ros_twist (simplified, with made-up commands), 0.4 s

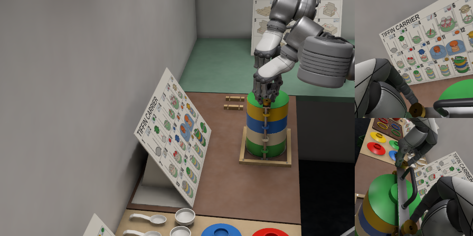R 558 -78 244, 0 0 -100, 49 87 0, 9, tips 16 32 134, 16 69 135, 7 47 78, -11 44 68. L 560 87 243, 0 0 -100, -87 -49 0, 11, tips 15 -31 134, 16 -68 135, 7 -47 76, -11 -44 67. Base. Camera 539 1319 950, 21 -82 -53, -98 -20 -7

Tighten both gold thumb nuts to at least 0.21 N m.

right_twist: {linear: {x: -0.002, y: 0.000, z: -0.001}, angular: {x: 0.00, y: 0.00, z: -1.59}}
right_gripper: {position: 0.000}
right_thumb: {thumb_x: 0.000, thumb_y: 0.000, thumb_z: 0.000}
right_index: {index_x: 0.001, index_y: -0.003, index_z: -0.002}
right_middle: {middle_x: 0.000, middle_y: 0.001, middle_z: -0.011}
right_ring: {ring_x: 0.000, ring_y: 0.001, ring_z: -0.011}
left_twist: {linear: {x: 0.000, y: -0.001, z: 0.000}, angular: {x: 0.01, y: 0.01, z: -1.44}}
left_gripper: {position: 0.000}
left_thumb: {thumb_x: -0.001, thumb_y: -0.006, thumb_z: -0.003}
left_index: {index_x: 0.001, index_y: 0.009, index_z: -0.004}
left_middle: {middle_x: 0.000, middle_y: 0.000, middle_z: -0.010}
left_ring: {ring_x: 0.000, ring_y: -0.003, ring_z: -0.009}
cmd_vel: {linear: {x: 0.000, y: 0.000}, angular: {z: 0.000}}
